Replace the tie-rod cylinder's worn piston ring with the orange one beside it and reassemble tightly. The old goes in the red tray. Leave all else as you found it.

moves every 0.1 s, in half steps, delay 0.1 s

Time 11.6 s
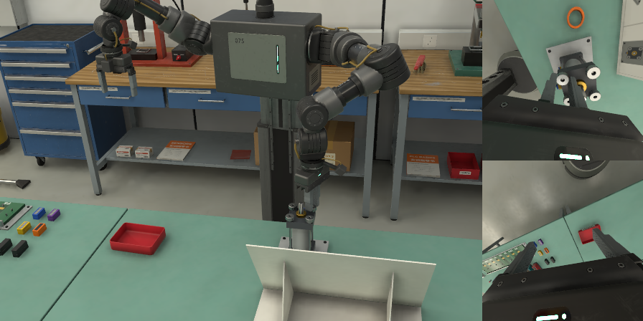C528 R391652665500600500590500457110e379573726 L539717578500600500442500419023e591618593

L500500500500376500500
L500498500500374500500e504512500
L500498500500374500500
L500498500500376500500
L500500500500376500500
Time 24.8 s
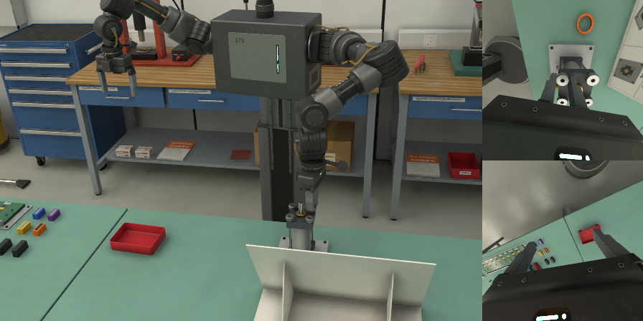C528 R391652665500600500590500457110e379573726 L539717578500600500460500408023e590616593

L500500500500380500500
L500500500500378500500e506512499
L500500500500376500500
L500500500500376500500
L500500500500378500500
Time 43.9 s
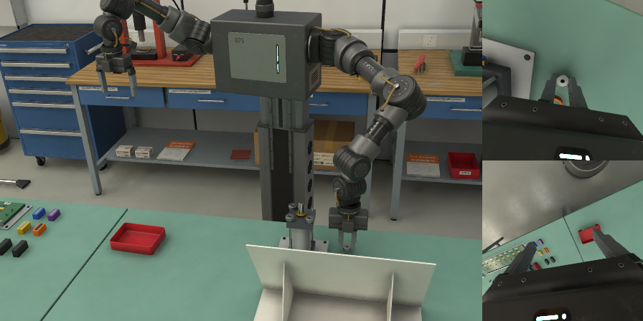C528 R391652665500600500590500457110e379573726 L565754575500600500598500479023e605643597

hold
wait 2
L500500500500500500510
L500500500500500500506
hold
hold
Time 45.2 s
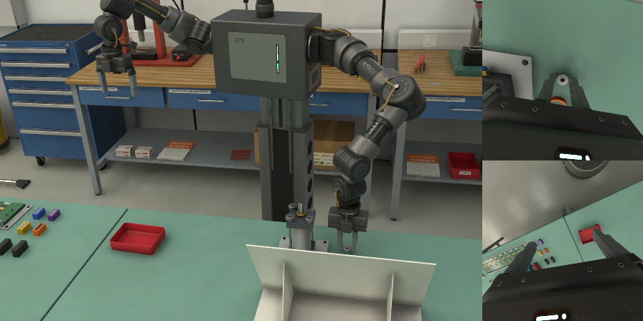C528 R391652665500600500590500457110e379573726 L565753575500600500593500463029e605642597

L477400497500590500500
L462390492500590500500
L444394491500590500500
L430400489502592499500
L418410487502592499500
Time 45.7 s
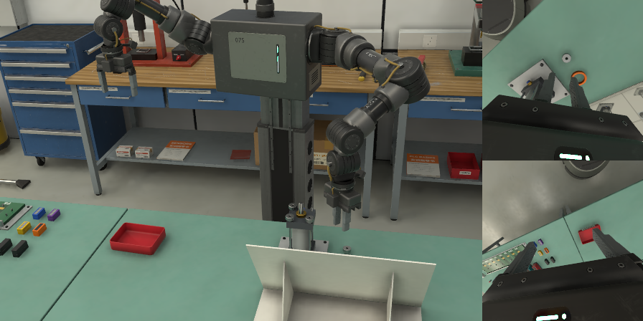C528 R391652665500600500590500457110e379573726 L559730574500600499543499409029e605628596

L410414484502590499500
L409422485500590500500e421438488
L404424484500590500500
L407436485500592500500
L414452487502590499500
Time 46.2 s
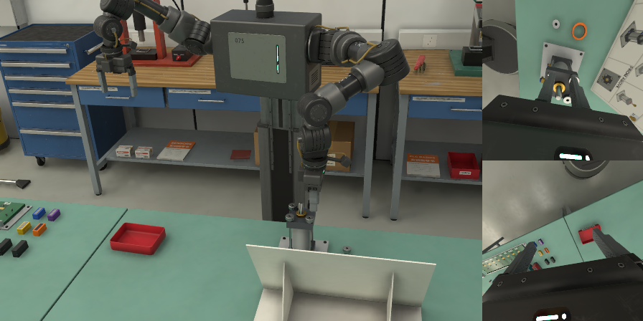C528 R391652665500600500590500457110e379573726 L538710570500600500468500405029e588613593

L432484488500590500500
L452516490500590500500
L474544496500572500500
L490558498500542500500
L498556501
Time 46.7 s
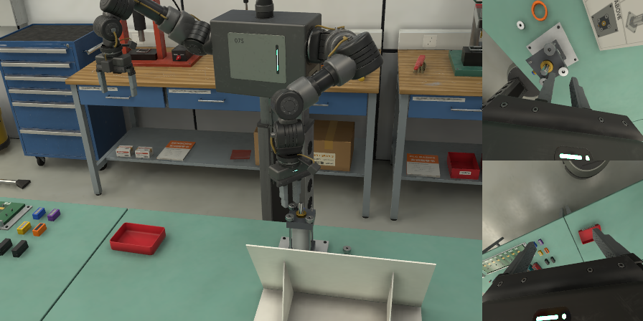C528 R390652665500600500590500457110e379573726 L522707568500600500413501451029e571610592

L502542499
L501526502
L500512500
L500506500
hold
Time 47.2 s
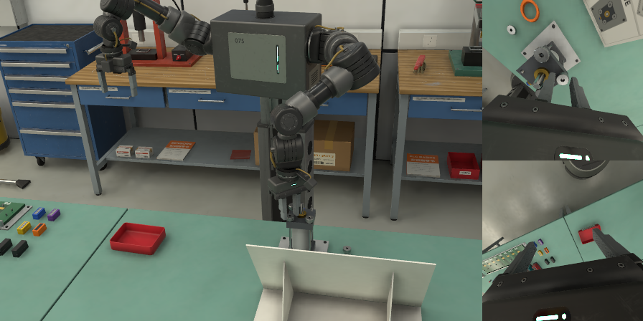C528 R391652665500600500590500457110e379573726 L522717568500600500410500457029e570616591

L500500500
hold
hold
hold
L500500500500500500471
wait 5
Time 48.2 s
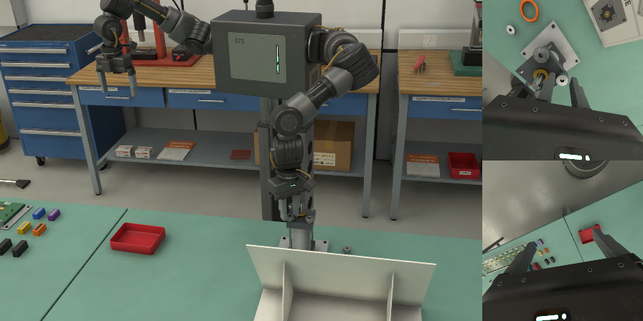C528 R391652665500600500590500457110e379573726 L522717567500600500410500456028e569616591

hold
hold
L500498500500492500500
L500498500500454500500
L500498500500410500500
L500498500500384500500
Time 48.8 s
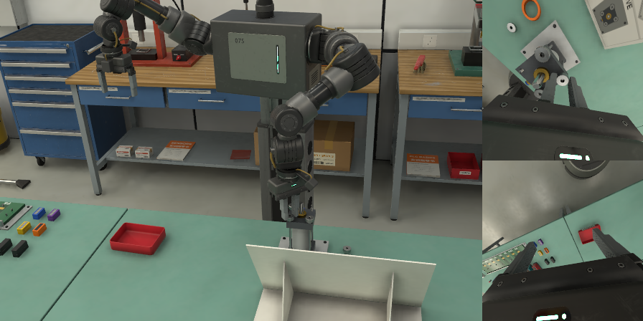C528 R391652665500600500590500457110e379573726 L522717568500600500415500447023e570616591

L500498500498376501500e510518498
L498498501498376501500
L498498501498376501500
L497498499500376500500
L497498499500376500500
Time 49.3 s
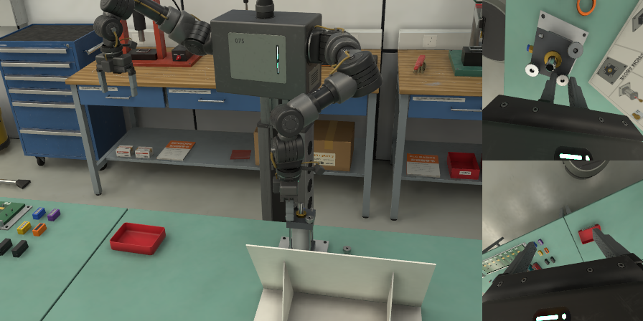C528 R391652665500600500590500457110e379573726 L522717568500600500499500400023e572622591

L499498498498376501500e506504499
L499498498498376501500
L499498498498376501500e498494501
L499498498500376500500
L499498498500376500500e500494500
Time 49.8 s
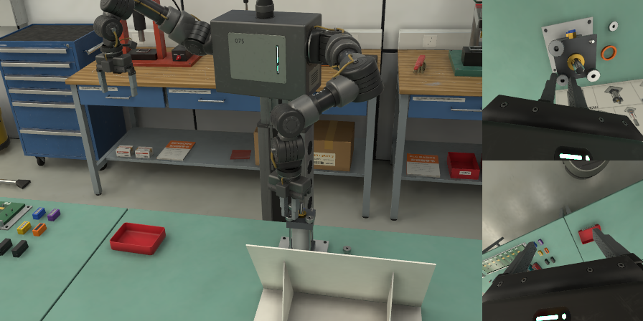C528 R391652665500600500590500457110e379573726 L522717568500600500586500449023e574625590

L501498497498374501500e501498502
Re503502501 L501498497497374499500e498498501
L501498497499376498500e496498500
L501498497500376500500e496494500
L501498497500376500500e498494501
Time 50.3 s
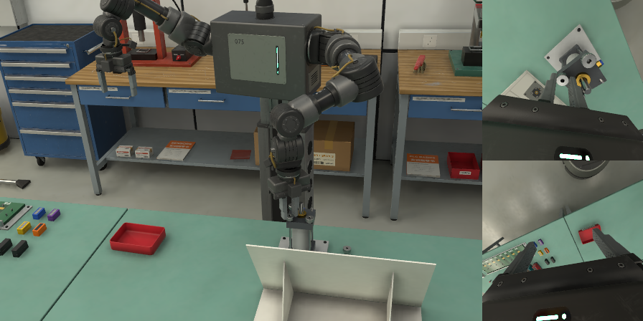C528 R390652665500600500590500457110e380573726 L522717568500600500587500549023e573624590

L501498497499376498500
L501498497499376498500e500496500
L501498497500374500500
L502498499500376500500e500492500
L502498499500376500500
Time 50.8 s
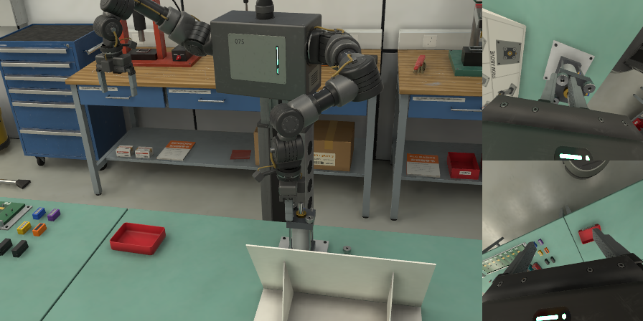C528 R391652665500600500590500457110e380573726 L522717568500600500502500600023e573624590

L502498499499376498500e496494500
L502498499500374500500e500498500
L502498499500382500500
L502498499500422500500
hold
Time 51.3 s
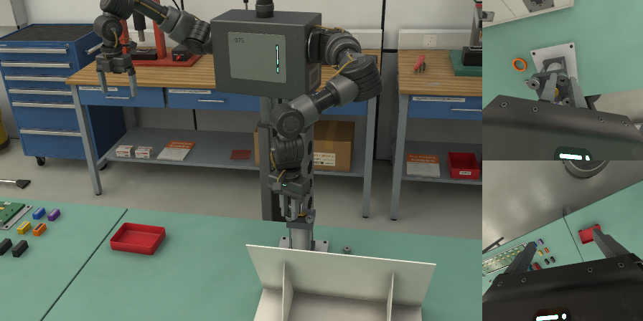C528 R391652665500600500590500457110e379573726 L522717568500600500415500553023e573625590

L503498501500494500500
hold
hold
L503500501500500500510
L501500502500500500506
hold
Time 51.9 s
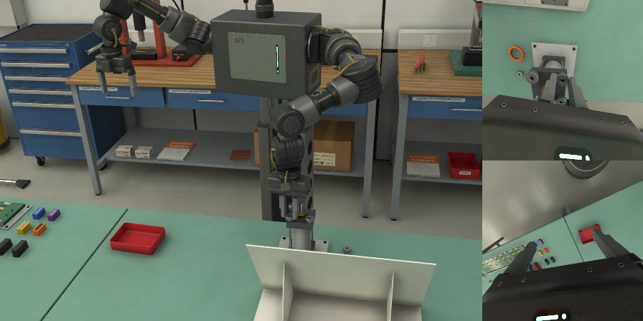C528 R390652665500600500590500457110e379573726 L522717568500600500408500540023e574626590

L500500500
L500500500500526500500
L500500500500568500500e492482501
L500498500500606500500
L500498500500620500500
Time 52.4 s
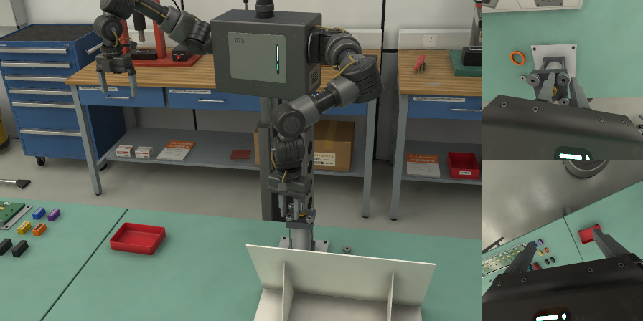C528 R391652665500600500590500457110e379573726 L522717568500600500417500556029e574625590

L501500502500624500500
L500500500500622500500e488472503
L500500500500620500500
L500498500500622500500
L501500502500622500500e496488502
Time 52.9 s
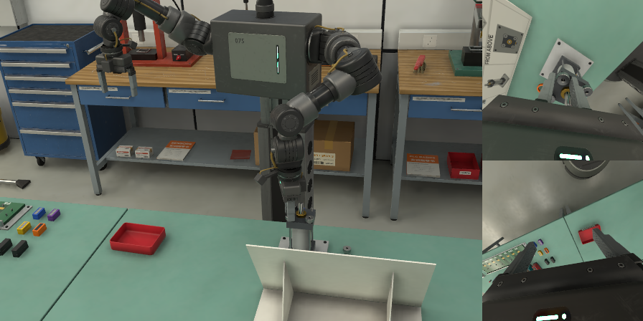C528 R391652665500600500590500457110e379573726 L522717567500600500503500600029e571618591

L500498500500624500500
L500500500500622500500e500500500
L499500498500622500500
L500502500500622500500e502504499
L500500500500622500500
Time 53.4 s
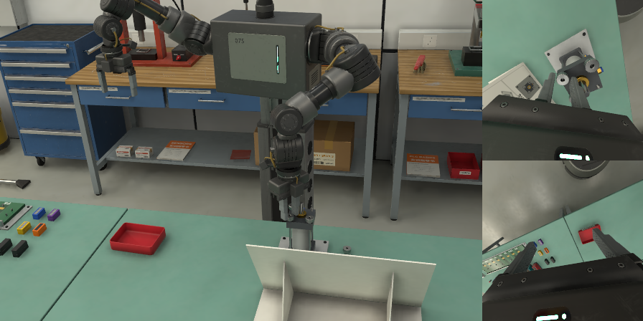C528 R391652665500600500590500457110e379573726 L522717568500600500582500558029e570617591

L501498502500624500500e506504499
L500498500500622500500
L500500500500622500500e508508499
L500500500500622500500
L501500502500622500500e506502499
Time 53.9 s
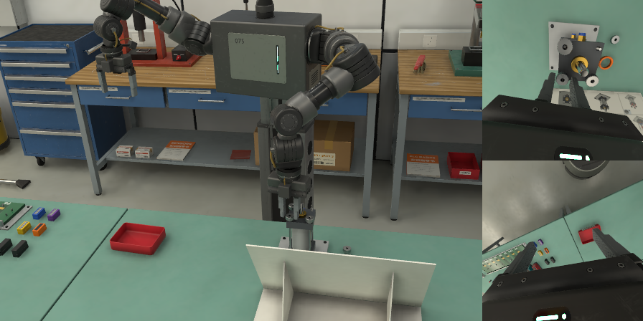C528 R391652665500600500590500457110e379573726 L522717568500600500587500451029e570616591

L500500500500624500500
L500500500501622502500e502506499
L500500500500622500500
L503500501500622500500e502506499
L500500500500624500500
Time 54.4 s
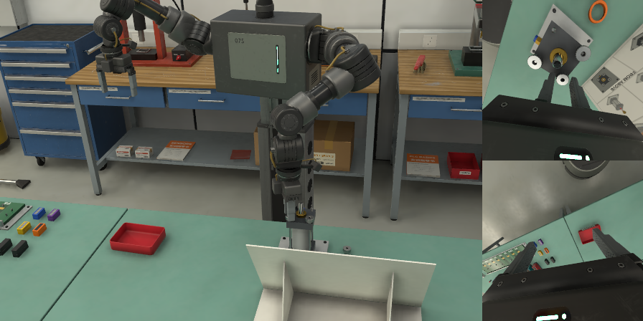C528 R391652665500600500590500457110e379573726 L522717568500600500504500400029e570617591

L500500500500598500500e502504499
L498498501500556500500
hold
L500500500
L500500500500498500471
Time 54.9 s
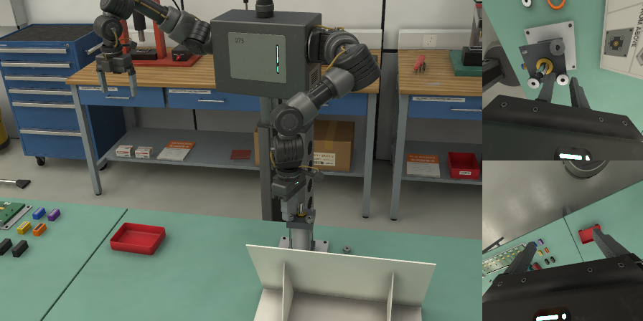C528 R391652665500600500590500457110e379573726 L522717568500600500442500419029e570617591

hold
hold
hold
hold
hold
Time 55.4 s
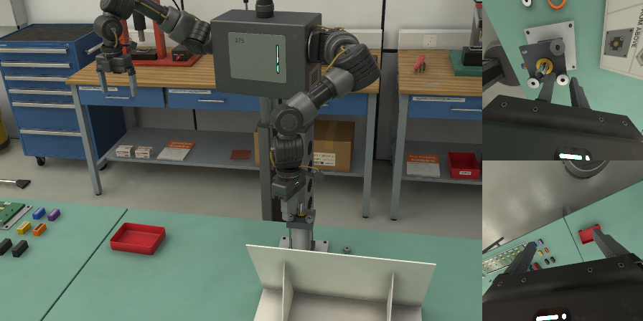C528 R391652665500600500590500457110e379573726 L522717568500600500442500418025e570617591

hold
hold
L500500500500476500500
L500500500500432500500
L500500500500396500500
L500500500500380500500
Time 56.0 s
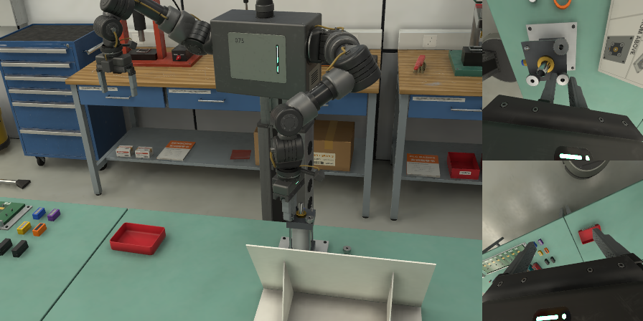C528 R391652665500600500590500457110e379573726 L522717568500600500458500409023e571618591

L500500500500380500500
L500500500500378500500
L500500500500378500500
L500500500498376501500e506512499
L500500500498376501500e504498500
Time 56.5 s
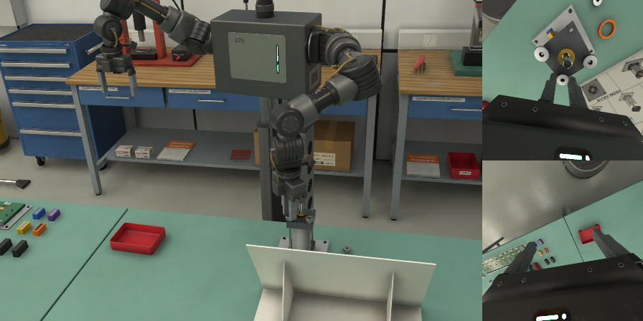C528 R391652665500600500590500457110e379573726 L522717568500600500554500416023e573624590

L500500500500378500500e500496500
L500500500500378500500e500496500
L500500500500378500500
L500500500500378500500e500496500
L500500500500376500500
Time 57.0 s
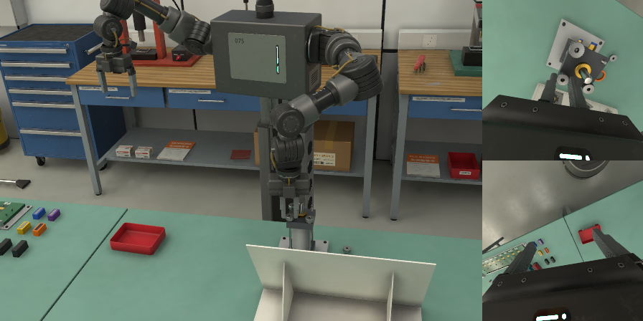C528 R391652665500600500590500457110e379573726 L522717568500600500600500503023e573624590

L500500500500376500500e500494500
L500500500500378500500
L500500500500378500500e500492500
L500500500500378500500
L500500500500378500500e500496500
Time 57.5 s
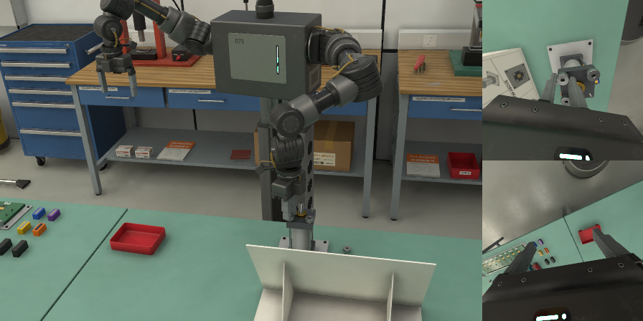C528 R391652665500600500590500457110e380573726 L522717568500600500549500587023e573624590

L500500500500376500500e500500500
L500500500500378500500e500494500
L500500500500378500500e500500500
L500500500500378500500e500506500
L500500500500376500500e500500500
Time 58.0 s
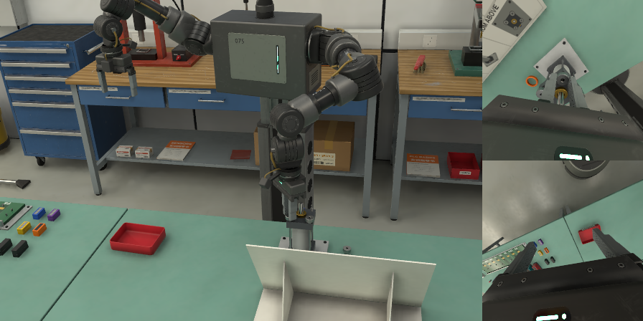C528 R391652665500600500590500457110e380573726 L522716568500600500451500587023e573624590

L500500500500400500500
L500500500500446500500
hold
hold
hold
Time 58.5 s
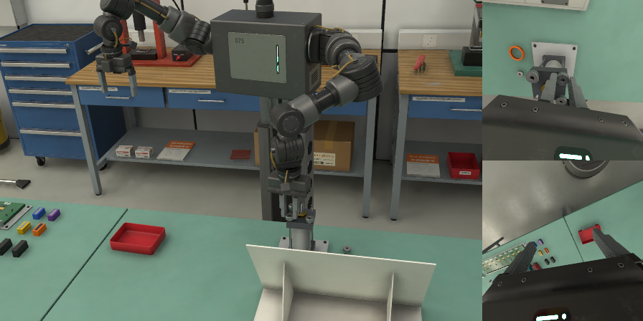C528 R391652665500600500590500457110e379573726 L522716568500600500408500540023e573624590

L500500500500500500510
L500500500500500500506
hold
hold
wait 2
L500500500500526500500
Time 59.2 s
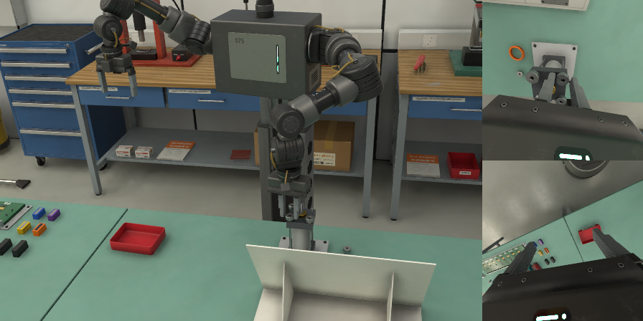C528 R391652665500600500590500457110e379573726 L522717568500600500408500540029e573625590

L500500500500568500500e492482501
L500500500500604500500
L500500500500620500500
L500498500500624500500
L501500502500622500500e488474503
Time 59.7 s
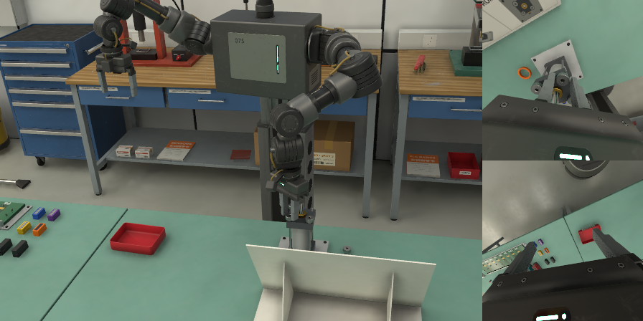C528 R391652665500600500590500457110e379573726 L522717568500600500445500584029e572621591

L500500500500622500500
L500500500500622500500e494482502
L500498500500622500500
L500500500500622500500e504498500
L500500500500622500500
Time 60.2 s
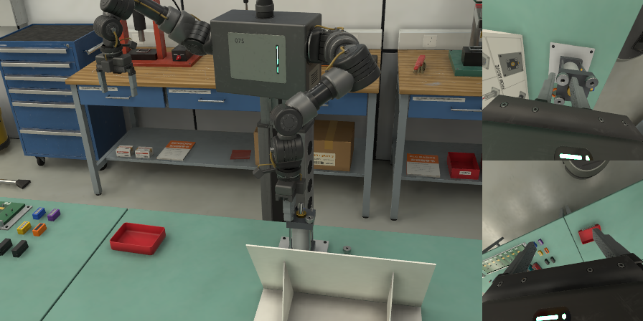C528 R391652665500600500590500457110e379573726 L522717568500600500543500590029e570616591

L502500499500622500500e508508499
L500498500500622500500
L500500500500622500500e508508499
L500500500500622500500
L500500500500622500500e502506499
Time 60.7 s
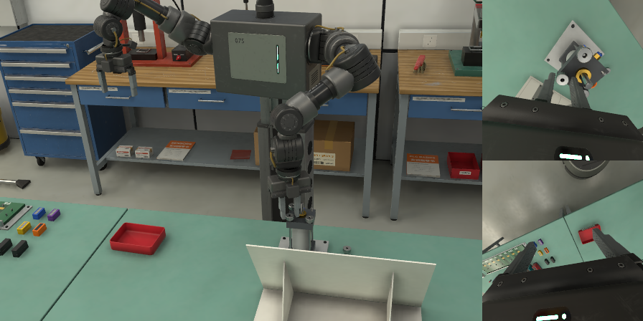C528 R391652665500600500590500457110e379573726 L522716568500600500599500511029e570617591

L500500500500622500500
L500500500500622500500e500500500
L502500499500624500500
L500500500500622500500e502506499
L500500500500622500500
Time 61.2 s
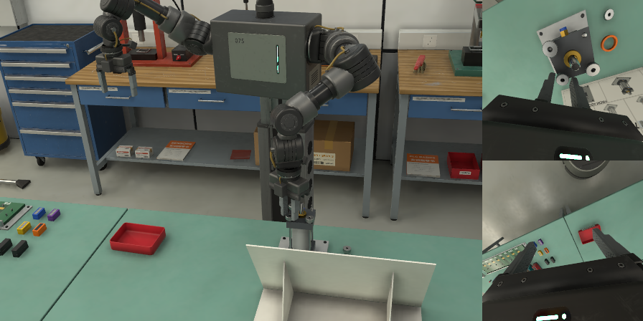C528 R391652665500600500590500457110e379573726 L522717568500600500560500420029e570616591

L501500502500622500500e502506499
L500500500500622500500
L501500502500622500500e502504499
L500500500500598500500
L502500499502554499500
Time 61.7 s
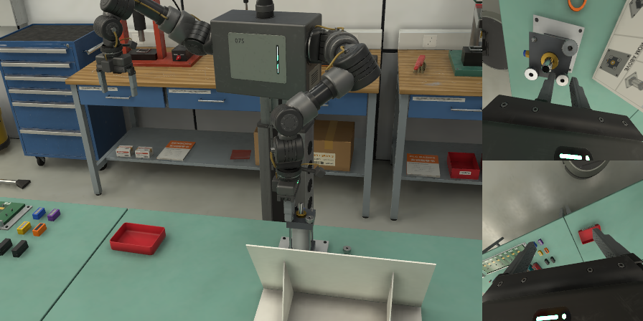C528 R391652665500600500590500457110e379573726 L522717568500600500463500407029e570616591

L500500500
L500500500500502500500
L501500502500500500471
hold
hold
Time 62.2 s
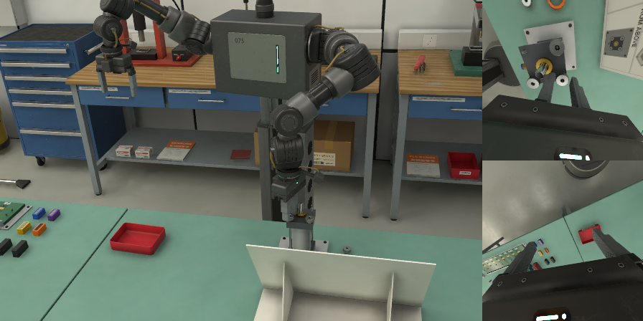C528 R391652665500600500590500457110e379573726 L522717568500600500442500418029e570616591

hold
hold
hold
L500498500500476500500
L500498500500432500500
L500498500500394500500
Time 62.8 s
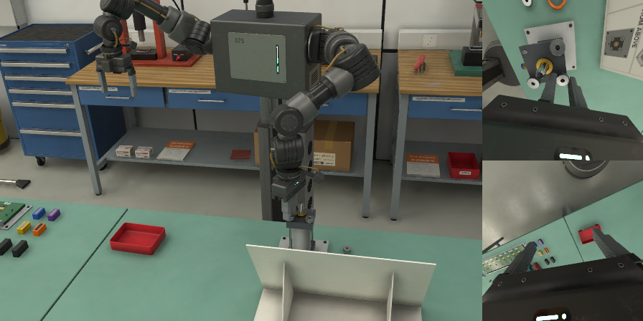C528 R391652665500600500590500457110e379573726 L522717568500600500446500416023e570617591

L500498500500380500500
L500498500500378500500
L500498500500378500500
L500498500500376500500
L500498500498376501500e506510499
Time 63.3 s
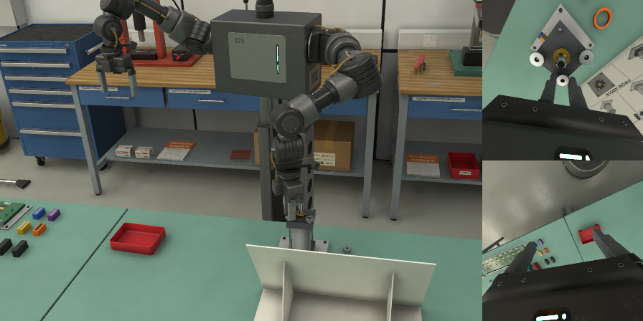C528 R391652665500600500590500457110e379573726 L522717568500600500536500407023e573623590

L500498500498378501500e498498501
L500498500500380500500
L500498500500378500500e500498500
L500498500500378500500
L500498500500378500500e498494501
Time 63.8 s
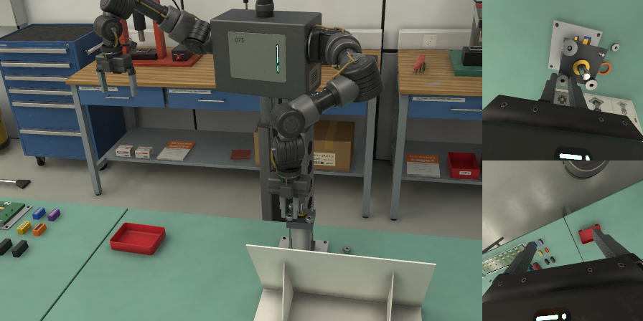C528 R391652665500600500590500457110e379573726 L522717568500600500598500483023e574624590

L500498500500378500500
L500498500500376500500e498494501
L500498500500376500500
L500498500500378500500e494490501
L500498500500378500500
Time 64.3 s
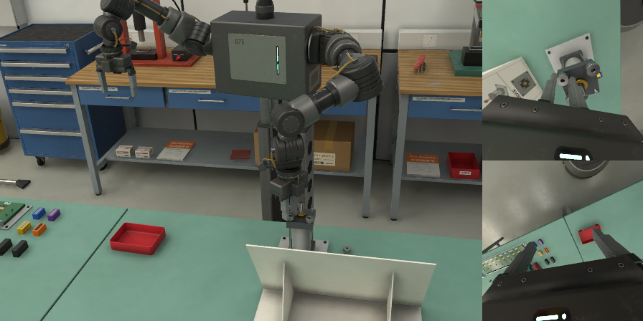C528 R391652665500600500590500457110e380574726 L522717568500600500573500568023e574624590

L500498500500378500500e494492501
L500498500500378500500e500498500
L500498500500378500500
L500498500500378500500e498498501
L500498500500376500500
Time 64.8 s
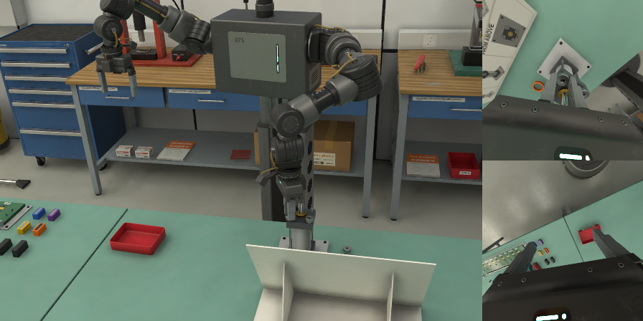C528 R391653665500600500590500457110e379573726 L522717568500600500470500595023e573624590

L500498500500376500500e500494500
L500498500500402500500
L500498500500446500500e500492500
hold
hold
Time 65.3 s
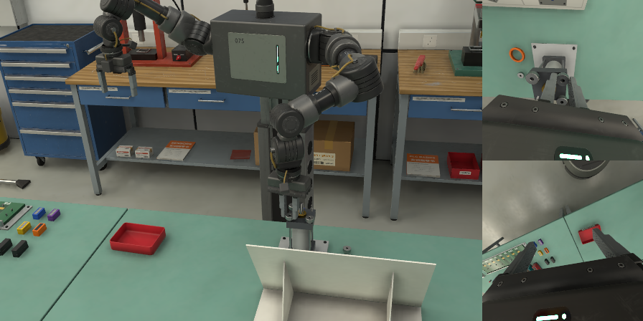C528 R391652665500600500590500457110e379573726 L522717568500600500409500541023e573624590

hold
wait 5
L500498500500500500510
L500498500500500500506
hold
hold
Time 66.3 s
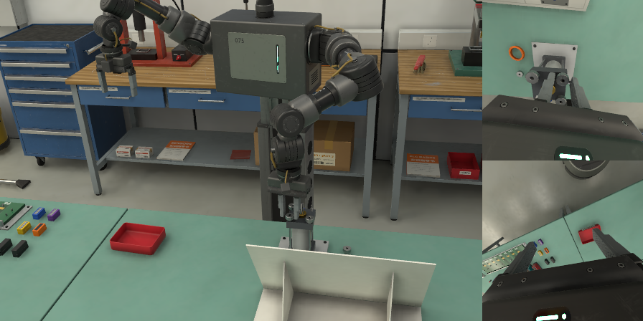C528 R391652665500600500590500457110e379573726 L522716568500600500408500540033e573624590

hold
hold
L500500500500524500500
L500500500500568500500
L500498500500606500500
L500498500500620500500e490476502
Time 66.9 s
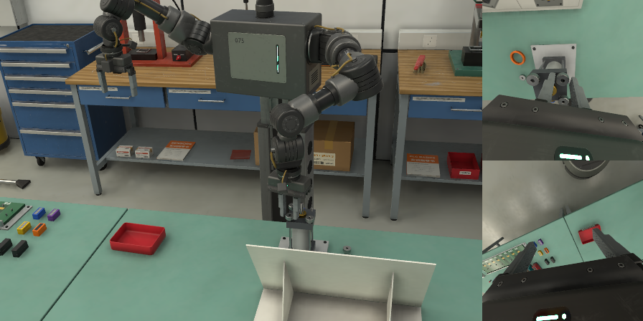C528 R391652665500600500590500457110e379573726 L522716568500600500417500556029e573623590

L500498500500622500500
L501500502500622500500
L501500502500622500500
L503500501500624500500
L502498499500624500500
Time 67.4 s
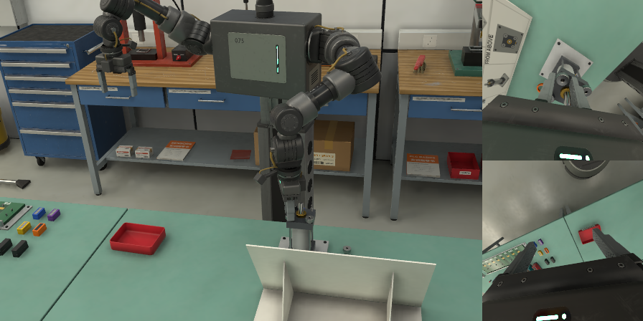C528 R391652665500600500590500457110e379573726 L522716568500600500503500600029e571618591

L500500500500622500500e500500500
L498500501500622500500
L500500500500622500500e506504499
L501500497500622500500
L500500500500622500500e506504499
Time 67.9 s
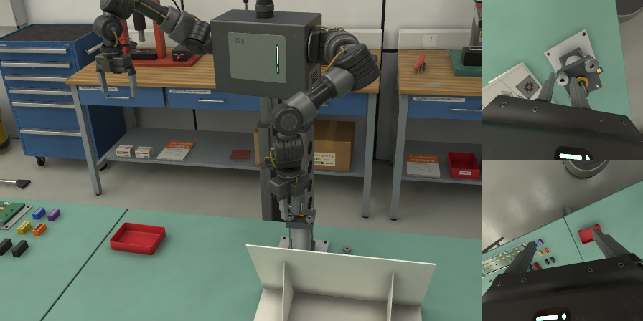C528 R391652665500600500590500457110e379573726 L522716568500600500587500549029e570616591

L500500500500624500500
L501500502500622500500e506504499
L500500500500622500500
L500500500500622500500e506502499
L500498500500624500500
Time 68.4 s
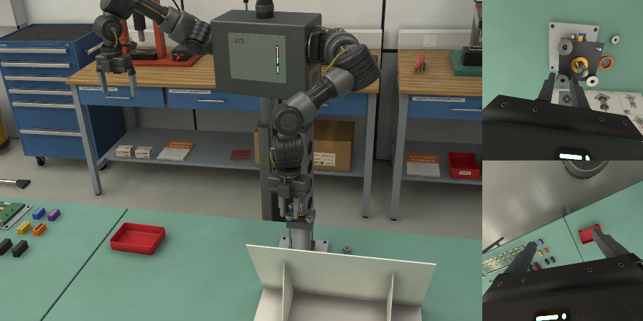C528 R391652665500600500590500457110e379573726 L522717568500600500587500451029e570617591

L502500499500622500500e502504499
L500500500500622500500
L500500500500622500500e502506499
L500498500500622500500
L501500502500622500500e502506499
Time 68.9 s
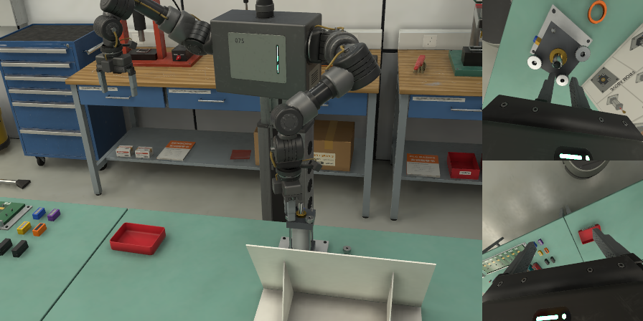C528 R391652665500600500590500457110e379573726 L522716568500600500503500400029e570616591

L500500500500622500500
L501502502502622499500
L500500500500598500500
L500500500500556500500
L500498500
